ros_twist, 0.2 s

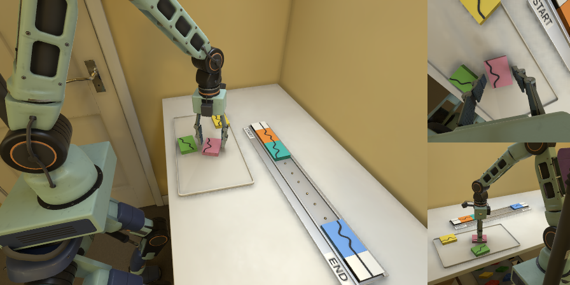R 425 154 43, -1 0 -100, 91 -41 -1, 69. Base. Camera 324 -435 526, 14 76 -64, 98 -21 -4

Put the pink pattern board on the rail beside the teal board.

twist: {linear: {x: 0.003, y: -0.002, z: -0.023}, angular: {x: 0.00, y: 0.00, z: 0.00}}
gripper: {position: 0.069}
cmd_vel: {linear: {x: 0.000, y: 0.000}, angular: {z: 0.00}}
